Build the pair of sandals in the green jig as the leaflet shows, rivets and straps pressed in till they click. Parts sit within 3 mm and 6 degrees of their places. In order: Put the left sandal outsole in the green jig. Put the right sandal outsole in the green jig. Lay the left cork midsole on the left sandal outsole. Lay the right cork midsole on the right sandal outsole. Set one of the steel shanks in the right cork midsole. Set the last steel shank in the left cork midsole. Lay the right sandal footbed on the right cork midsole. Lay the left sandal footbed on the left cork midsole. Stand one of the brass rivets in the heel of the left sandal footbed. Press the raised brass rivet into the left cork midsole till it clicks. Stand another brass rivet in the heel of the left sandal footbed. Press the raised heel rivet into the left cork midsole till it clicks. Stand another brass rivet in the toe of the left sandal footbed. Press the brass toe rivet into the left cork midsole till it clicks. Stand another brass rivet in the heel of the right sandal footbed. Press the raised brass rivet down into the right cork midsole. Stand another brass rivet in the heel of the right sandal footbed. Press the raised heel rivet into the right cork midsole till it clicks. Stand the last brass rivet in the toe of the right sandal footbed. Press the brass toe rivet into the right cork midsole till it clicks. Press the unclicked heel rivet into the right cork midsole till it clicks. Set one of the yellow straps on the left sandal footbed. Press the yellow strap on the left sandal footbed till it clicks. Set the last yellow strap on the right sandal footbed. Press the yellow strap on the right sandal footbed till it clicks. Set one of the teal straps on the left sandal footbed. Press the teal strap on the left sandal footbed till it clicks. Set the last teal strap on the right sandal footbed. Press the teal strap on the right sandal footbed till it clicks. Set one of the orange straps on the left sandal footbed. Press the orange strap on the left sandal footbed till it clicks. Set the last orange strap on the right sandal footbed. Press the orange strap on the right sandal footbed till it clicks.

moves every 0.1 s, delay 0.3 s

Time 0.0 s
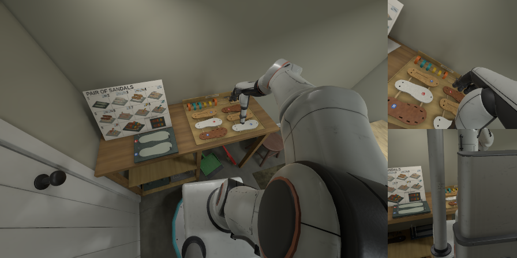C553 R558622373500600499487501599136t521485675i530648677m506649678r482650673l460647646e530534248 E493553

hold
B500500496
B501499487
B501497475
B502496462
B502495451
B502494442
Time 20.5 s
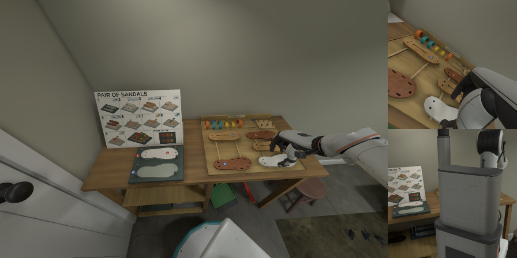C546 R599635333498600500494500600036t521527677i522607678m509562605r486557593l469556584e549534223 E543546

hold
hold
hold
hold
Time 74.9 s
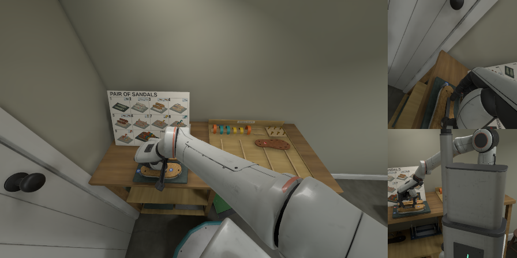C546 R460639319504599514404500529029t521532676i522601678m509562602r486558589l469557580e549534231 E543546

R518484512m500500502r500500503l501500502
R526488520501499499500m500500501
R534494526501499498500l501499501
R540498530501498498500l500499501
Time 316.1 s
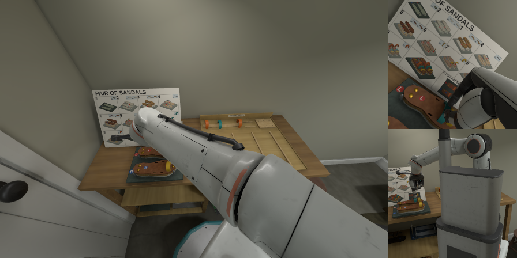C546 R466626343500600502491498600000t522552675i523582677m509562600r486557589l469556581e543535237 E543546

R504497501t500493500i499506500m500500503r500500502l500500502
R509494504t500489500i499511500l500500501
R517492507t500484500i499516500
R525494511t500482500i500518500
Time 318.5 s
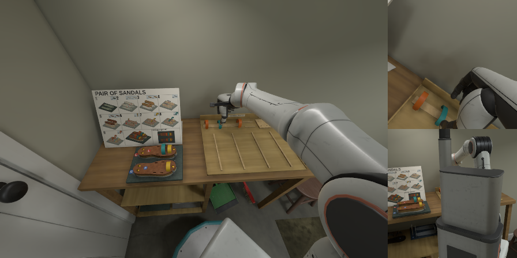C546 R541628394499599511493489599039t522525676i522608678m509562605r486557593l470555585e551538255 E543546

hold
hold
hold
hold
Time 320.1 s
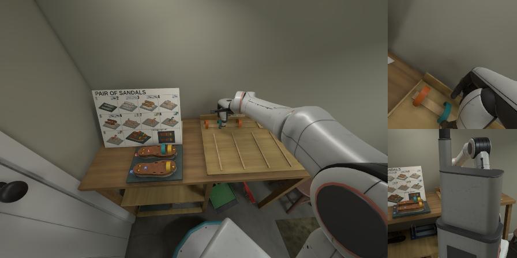C546 R542635395499599512493488599039t522525676i522608678m509562605r486557593l470555585e552539257 E543546

R501506499
hold
R500500499
hold
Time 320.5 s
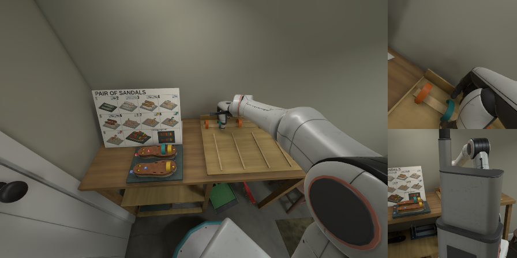C546 R542639395499599511494489599039t522525676i522608678m509562605r486557593l470555585e552540259 E543546

hold
Rt500504500i500498500
Rt500509500i500493500
Rt500512500i500489500
Rt500511500i500489500
Rt500501500i500499500
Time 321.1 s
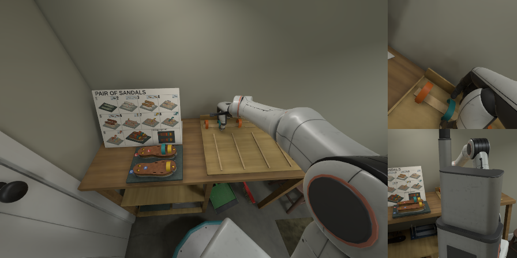C546 R542640395499599511494488599038t522525676i522608678m509562605r486557593l470555585e552540260 E543546

R500499499t501509498i501492498m500500497r500501497l500501497
Rt501516496i502484496m500499495r500500496l501500496
Rt501519496i502481496r500500496l501501496
Rt501520496i502480496m500500495r499500496l501501496
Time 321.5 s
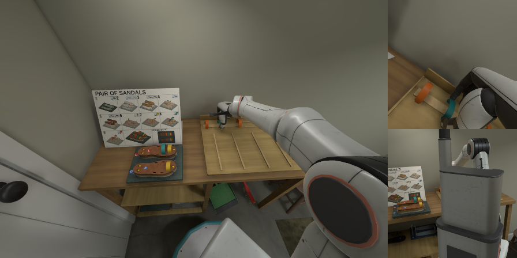C546 R542640395499599512494488599029t521532677i521602679m509562605r486557593l470555585e552540260 E543546

Rm500500495r499500496l501501496
R500498499r500501496
R500491499m500500496r500501496l500501497
R500481499m500500496r500501496l500501497
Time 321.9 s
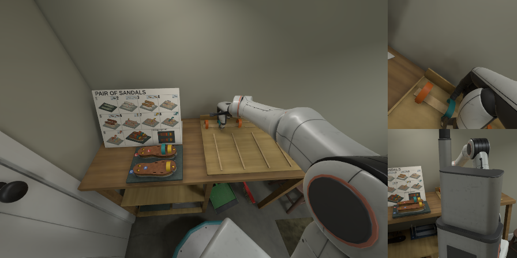C546 R542640395499599512494488599027t521533677i522601678m509561600r486557589l470556580e552540260 E543546

R501471499
R499467497m500501496r500501497l500501497
R492465490
R483469481
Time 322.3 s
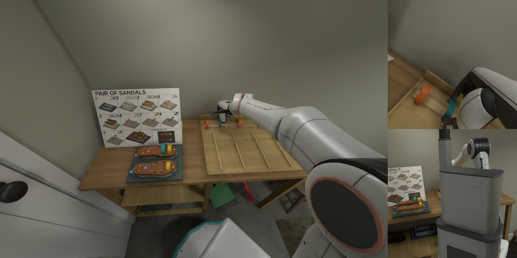C546 R542636395499599512494488599027t521533677i521601678m509562594r486558584l470558576e552540258 E543546

R473480472m500502498r499502498l500501499
R465493464
R461499461
R461500461
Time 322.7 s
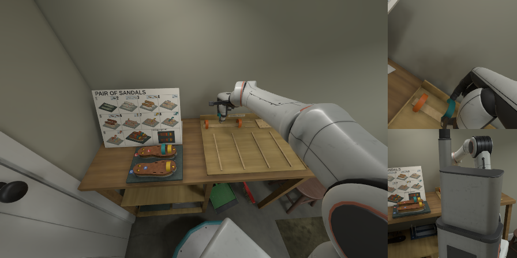C546 R538622391499599512494488599027t521533677i521601678m509563590r486559581l469559573e551537251 E543546

R461500461
R462500461
R462500461
R462500461
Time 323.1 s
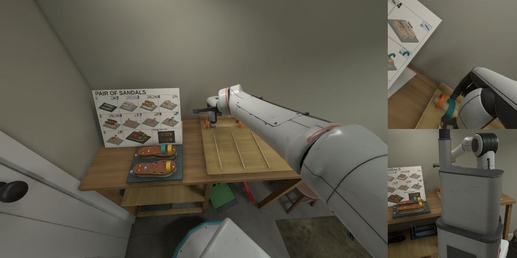C546 R522620376500599513494487599028t521533677i521601678m509564589r486560580l469560572e550534237 E543546

R461500461
R461501461
R461501460
R461501460
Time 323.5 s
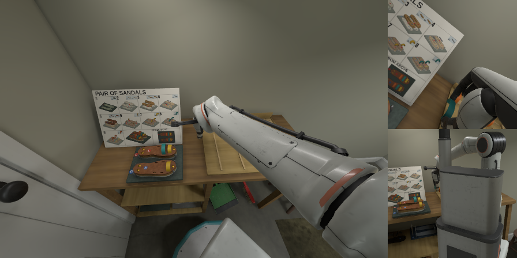C546 R506620359500599513494487599028t521533677i521601678m509564589r486560580l469560572e552534226 E543546

R462500461
R462501461
R463502462
R465504465
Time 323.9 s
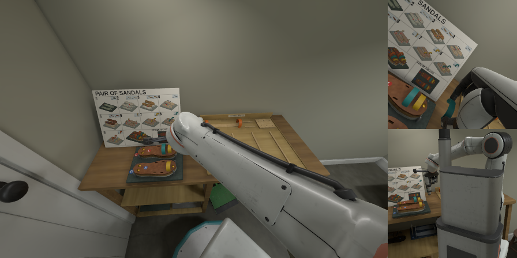C546 R490620342500599513494487599028t521533677i521601678m509564589r486560580l469560572e556534221 E543546

R471510471
R478515478
R488518487
R496518495
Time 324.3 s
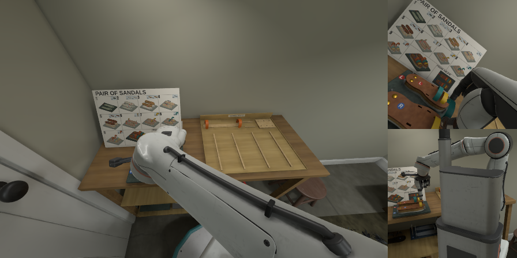C546 R474621326500599513494487599028t521533677i521601678m509564589r486560580l469560572e558534222 E543546

R501511499
hold
hold
hold
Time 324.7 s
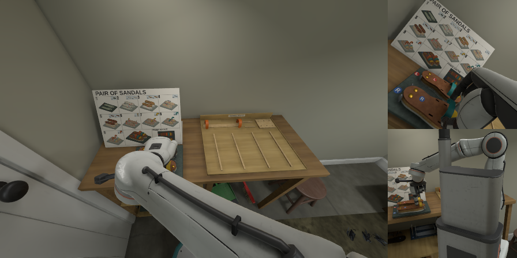C546 R468628320500599513494487599028t521533677i521601678m509564589r486560580l469560572e555534224 E543546

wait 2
R501500500
R501500501
hold
R501499500
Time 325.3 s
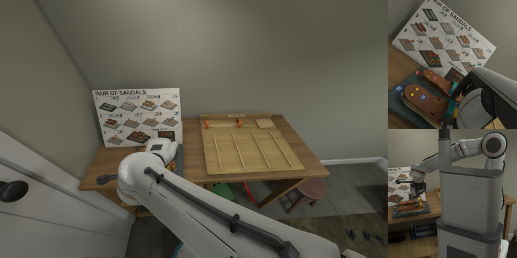C546 R468629320500599512494488599028t521533677i521601678m509564589r486560580l469560572e555534224 E543546

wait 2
R501501499500500501500
R501503499
R501504499500499501500
R501504500
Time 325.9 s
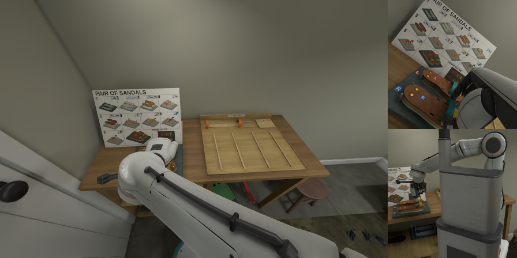C546 R468629320500599512494488599028t521533677i521601678m509564589r486560580l469560572e555534224 E543546

R502503500
R501503499
hold
hold
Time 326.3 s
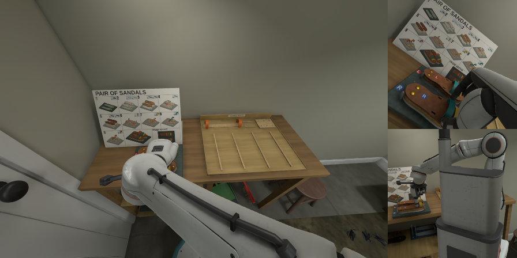C546 R468631320499599512493488599028t521533677i521601678m509564589r486560580l469560572e555534224 E543546

R501500500
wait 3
Rt500510498i501490498
Rt501500500i500499500
Rt500499500i500501500
Rt500498500i500502500
Rt500498500i500502500
Rt500498500i500502500
Rt500498500
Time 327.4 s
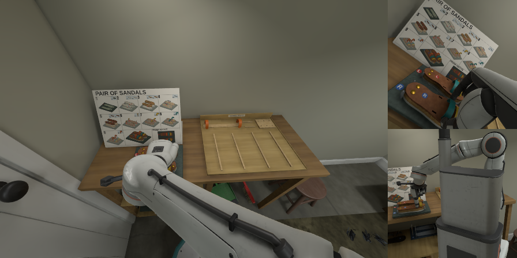C546 R468632320499599512493488599031t521531677i521603678m509564589r486560580l469560572e555534224 E543546

Rt500499500
R501497500499500500500t500499500i500499500m500498507r500500504l501497504
R501494500498500500500i500499500m500497510r500498505l500498504
R501491501497500500500m500498512r500497510l500498506
R501490502495500500500m500500509r500500506l501499503
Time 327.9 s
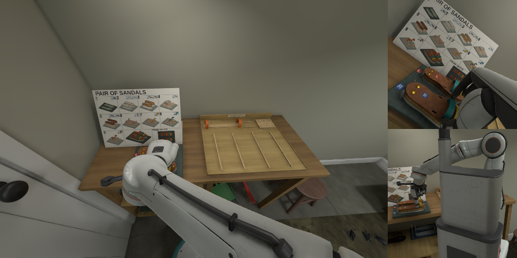C546 R468632320499599512493488599034t521529677i521605678m509564589r486560580l469560572e555534224 E543546

R501489502494500500500m500500506r500500505l502497505
R501489502495500499500r500500503l502498504
R500491501497500500500m499500502r500500503
Rr500500503l500500502
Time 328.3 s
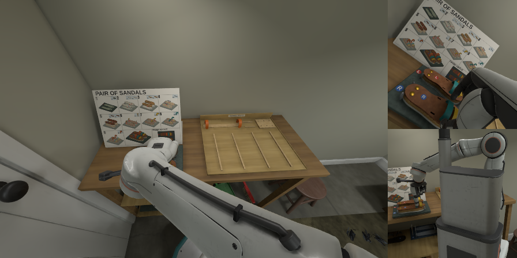C546 R468629320499600507493493600033t521529677i521604678m509562601r486558588l469557578e555534224 E543546

Rr500499502l500500502
Rm500500501
Rr500499501l500501502
Rt500506500i500494500
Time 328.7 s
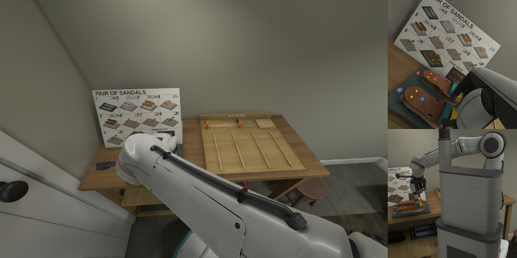C546 R468626320499600502493498600033t521529677i521604678m509562605r486558592l470555582e554534225 E543546

Rt500512500i500489500
Rt500512500i500488500
Rt500511500i500487500
Rt500504499i500495499l501500499
Rt502519494i503481494m500500497r500501497l501500497
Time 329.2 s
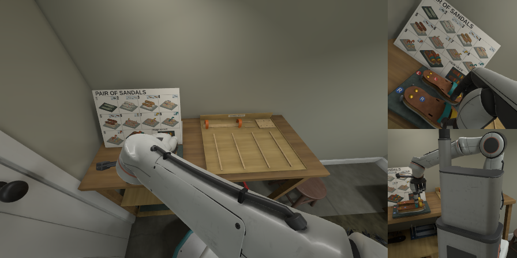C546 R468626320499600502493498600025t521534677i522599678m509561605r486557594l470556585e554534225 E543546

Rt500502500i500497500m500501500r500501500l501500500
Rm500500501r500500501l500500501
Ri498508503
Rt501516496i502484495m500500498r500500498l500500498
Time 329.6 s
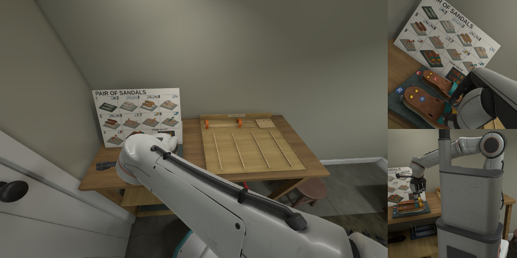C546 R468626320499600502493498600006t522546675i523586677m509562605r486557593l470556584e554534225 E543546

Rt500501500i500501500m500501500r499500500l501500500
Rm500500501r500500501l501500500
Rm500500502r500500501l500500501
Ri499504501
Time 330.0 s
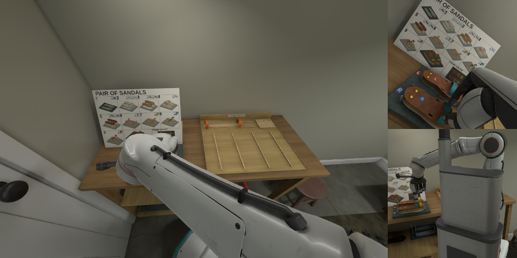C546 R468626320499600502493498600002t522549676i522583677m509562605r486557594l470556584e554534225 E543546

hold
hold
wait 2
R501500499
R501503499
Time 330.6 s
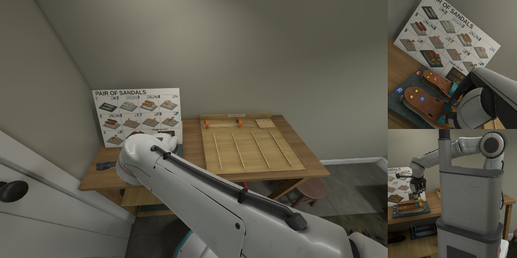C546 R468626320499600502493498600005t521547676i522586678m509562606r486557594l470556585e554534225 E543546

R501506499
R501508500
R501510499t500499500
R502514499
R502517498499500499500
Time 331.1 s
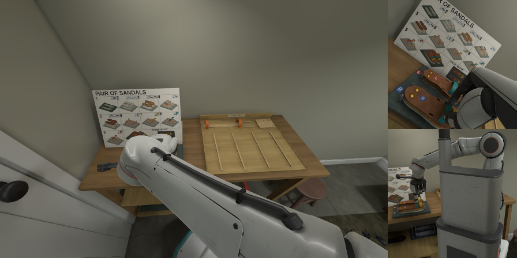C546 R468627320499600502493498600005t521547676i522586678m509562606r486557594l470556585e554534225 E543546

R503520498t501500501
R503521498t501504500i501495499m500500499
Rt501506499i501494499m500500496r500500497l500500498
R503516498m500499495r500500496l500501497
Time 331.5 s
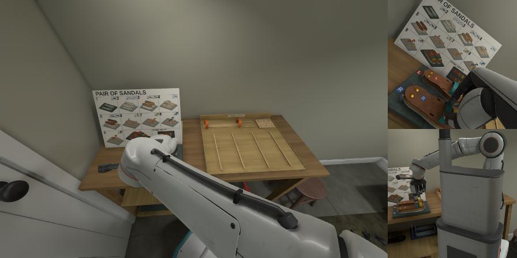C546 R467628321499600503493497600007t521546676i522587678m509562606r486557594l470556585e553534226 E543546

R502506499m500499495l501501496
R502499499t501505499r500501497
R502494499m500500497
R502493499i501494498r500501498l500500498
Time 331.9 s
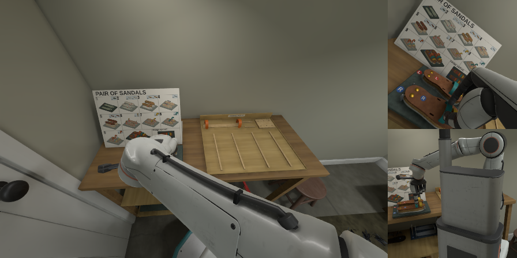C546 R467628321499600503493497600006t521547676i522587678m509562602r486557591l469556582e554534226 E543546

Rt500503500m500501497r500501497
R501498500t500496501i499505501m500500503r500500503l500499502
Rr499501504
Rm500500503
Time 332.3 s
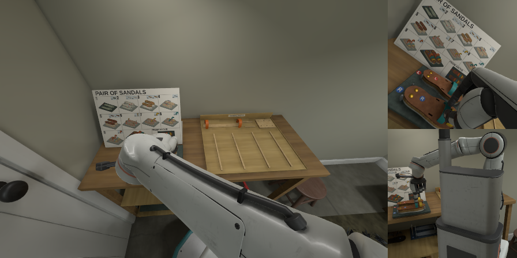C546 R468625320500600502493498600000t522552675i523580676m509562598r486558588l470557579e554534225 E543546

R503497502t500493500i499507500m500500503r500500503l500500503
R507494507t500489500i499511500m499500503
R511494514t500484500i499516500
R516496520t500485500i500515500m500500502r500499501
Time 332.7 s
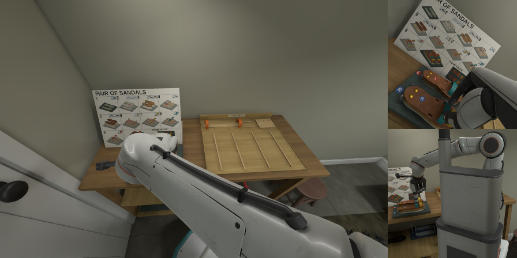C546 R468625321500600502493498600006t522546676i522586678m509562602r486559592l470556582e554534225 E543546

R521498527501500500500m500500501
R525499532
R528499536
R531499539502501500500i499500500
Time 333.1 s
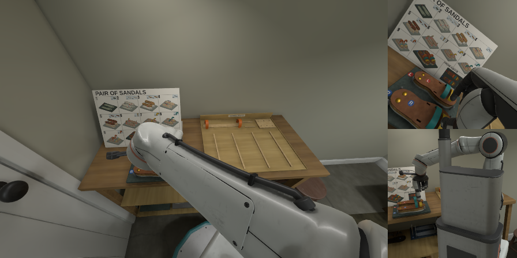C546 R473623328499600501493499600030t521530676i522603678m509562605r486558593l469556584e554534225 E543546

R532499539503501500500
R532499540503500500500
R531499539503500500500
R531500539
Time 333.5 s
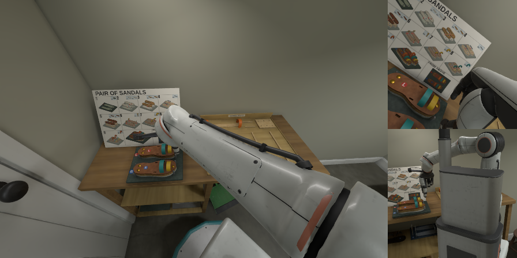C546 R487623346499600502493498600034t521528676i521605678m509562605r486557594l469556584e551534229 E543546

R531499540503501500500
R531499540
R531499540503500499500
R531499539503500499500
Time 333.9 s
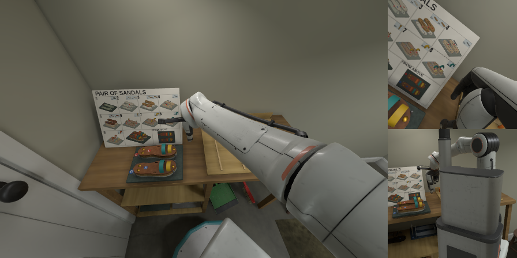C546 R500623364499600504493496600034t522528676i521605678m509562605r486557594l469556584e548534237 E543546

R530500538503500500500
R528501536
R525506532502501500500
R518512524
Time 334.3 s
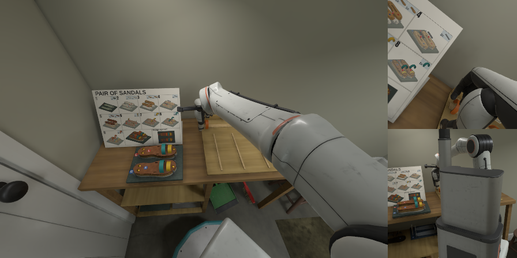C546 R511623379499600506493494600034t522528676i521605678m509562605r486557594l469556584e547536245 E543546

R512516515
R505516506
R501512501
hold
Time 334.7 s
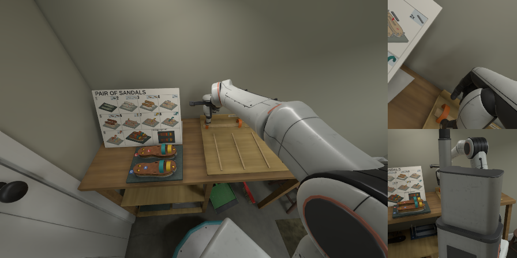C546 R521627392499600507493493600034t522528676i521605678m509562605r486557594l469556584e547539256 E543546

hold
R500499498
hold
hold
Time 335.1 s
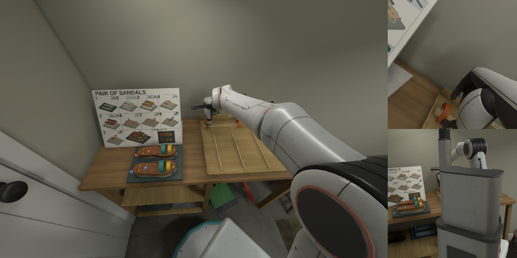C546 R522632394499600508494492599034t522528676i521605678m509562605r486557594l469556584e547540258 E543546

hold
R500502499
R499507500501500499500
R499513500
R500515500
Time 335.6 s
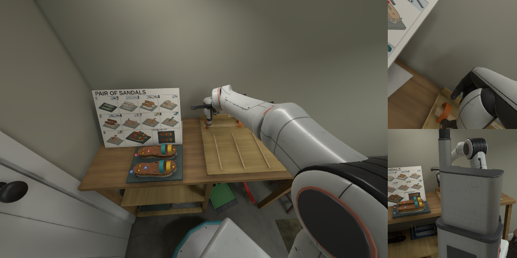C546 R521632393499600508494492599034t522528676i521605678m509562605r486557594l469556584e547540258 E543546

R501513499
R501510499
R501506499
hold
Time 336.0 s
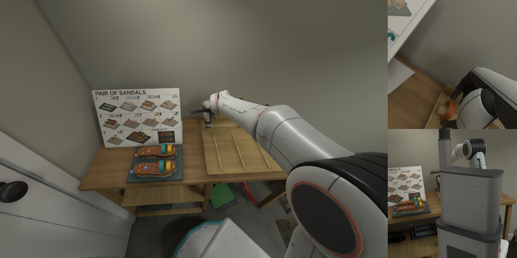C546 R521638394500600509493491599034t522528676i521605678m509562605r486557594l469556584e546541260 E543546

R500500499
R500499499
hold
hold
hold
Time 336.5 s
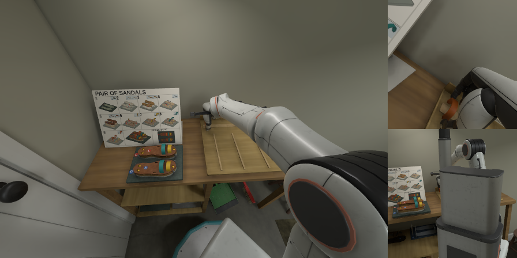C546 R521640394500600509494491599034t522528676i521605678m509562605r486557594l469556584e546541261 E543546

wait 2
Rt500505500i500495500
Rt500511500i500490500
Rt500511500i500489500
Rt500510500i500489500
R500499498t500504499i501494499m500500499r500500499l501500499
Rt501512497i502487497m500500496r500500496l501501496
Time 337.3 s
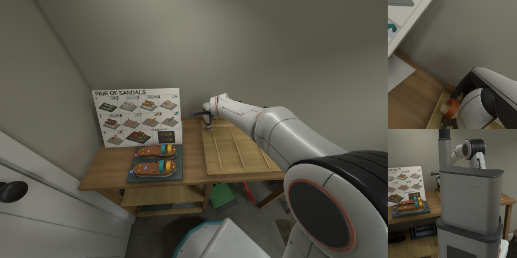C546 R521640394500600509494491599026t522533676i521600678m509562605r486557594l469556584e546541261 E543546

Rt502518495i503481494m500500495
Ri502482495m500500495r500500496l501501496
Rt502522495i503479495m500500495r500500496l501501497
Ri502480495m500500496r500500496l501501497
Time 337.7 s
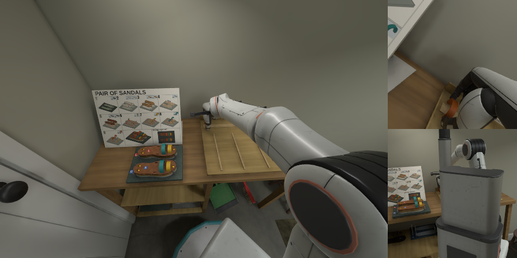C546 R521640393500600509494491599025t521534677i522599678m509562603r486557591l470556582e546541260 E543546

R500494500m500500496r500501496l500501497
R500486499t502521495m500500496r500501496l500501497
R501476499
R501468499m500500496r499501496l500501497
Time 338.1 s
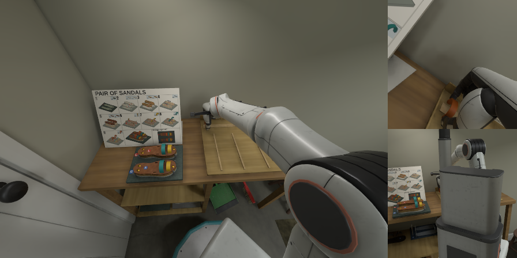C546 R521640393500600509494491599024t521534676i522598678m509562597r486557587l470558578e546541260 E543546

R496466493
R488468483m500501497r499501497l500501497
R479475472
R471488462m500502498r500502498l500500499
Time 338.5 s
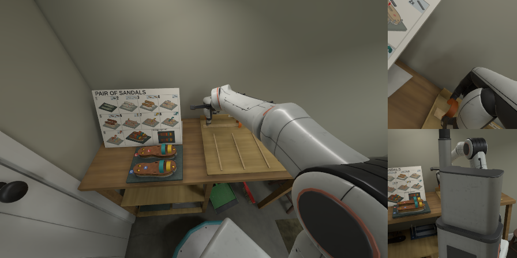C546 R521628393500600509494491599024t522534676i521598678m509562592r486559582l469559574e547539256 E543546

R467497457499499500500
R467499457
R465500456
R463501457
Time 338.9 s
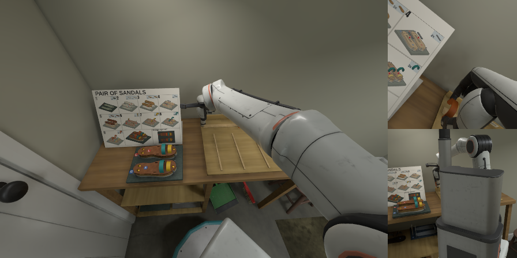C546 R511621380500600510494490599025t522534676i521598678m509564590r486560580l469560572e547536247 E543546

R462501461499499500500
R459500463
R455500467499499501500
R453500472
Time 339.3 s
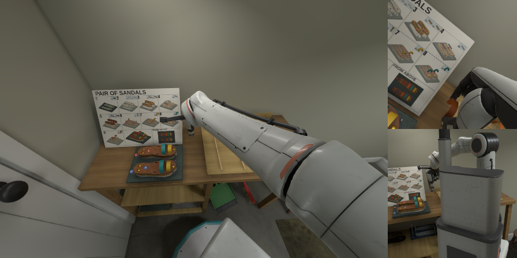C546 R494621360500599510493490599026t522534676i521598678m509564589r486560579l469559572e549534233 E543546

R451502476
R451502480
R457506485
R465512488499499501500
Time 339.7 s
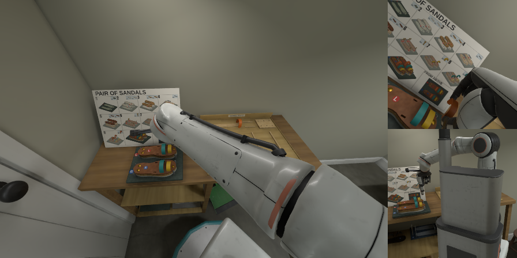C546 R477621349500599510492490599026t522534676i521598678m509564589r486560579l469559572e548534232 E543546

R478517492
R491517497499499501500
R498513499
hold
